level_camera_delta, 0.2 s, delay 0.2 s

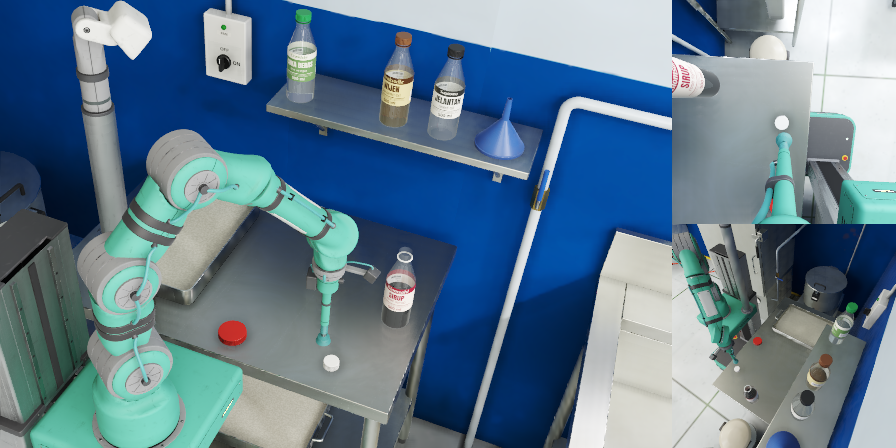R 56 1286 1158, 0 100 0, -15 0 -99, 40. Camera 1365, 4 64 77, 100 -6 0

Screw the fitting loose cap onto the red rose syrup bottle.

R522549498
